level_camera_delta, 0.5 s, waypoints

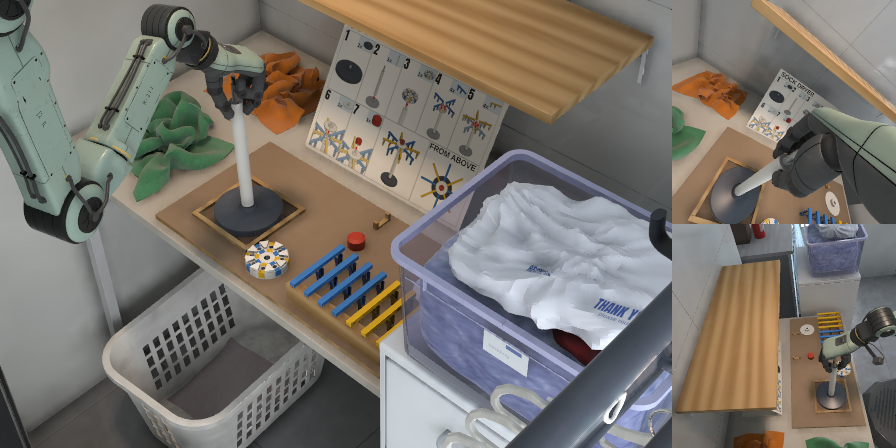R -219 1158 1581, -1 100 1, 79 0 61, 15, tips 18 37 149, 32 71 151, 8 70 149, -14 51 68. Camera 1437, -2 68 73, 100 3 0

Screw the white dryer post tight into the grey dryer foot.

R500500501499571500487t501502500i499499499m500500499r500500499
